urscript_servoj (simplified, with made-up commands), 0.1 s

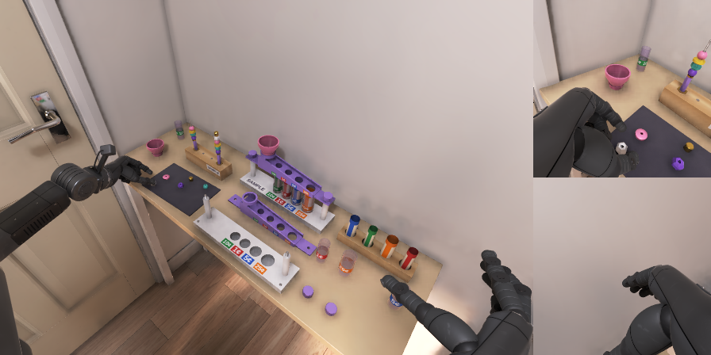R joints 0 32 3 131 -147 40 -105, 468 -215 337, 58 76 -29, 81 -53 24, 96, tips 15 -12 123, 21 106 124, 4 106 125, -13 107 122, -28 104 102. L joints -24 15 30 108 13 -37 73, 346 500 47, 69 -19 -70, -28 -96 -1, 16, tips 15 -25 125, 15 -69 126, 7 -43 73, -10 -40 66, -22 -39 60. Torso joints 389. Base. Camera 189 -222 659, 47 56 -68, 77 -64 2
right: servoj([-0.0009, 0.5556, 0.0605, 2.2797, -2.5742, 0.7036, -1.8371])
right: rq_move(0)
right: set_thumb([0.015, -0.012, 0.123])
right: set_index([0.021, 0.106, 0.124])
right: set_middle([0.004, 0.106, 0.125])
right: set_ring([-0.013, 0.107, 0.122])
right: set_little([-0.028, 0.104, 0.102])
left: servoj([-0.4216, 0.2594, 0.5236, 1.8825, 0.2206, -0.6446, 1.2675])
left: rq_move(212)
left: set_thumb([0.015, -0.025, 0.125])
left: set_index([0.015, -0.069, 0.126])
left: set_middle([0.007, -0.043, 0.073])
left: set_ring([-0.010, -0.040, 0.066])
left: set_little([-0.022, -0.039, 0.060])
set_torso([0.389])
set_base([0.000, 0.000, 0.0000])

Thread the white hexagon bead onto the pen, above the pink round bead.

left: servoj([-0.4223, 0.2575, 0.5206, 1.8626, 0.2214, -0.6246, 1.2622])
left: set_thumb([0.016, -0.025, 0.125])
left: set_middle([0.007, -0.044, 0.073])
set_base([0.000, 0.000, 0.0001])
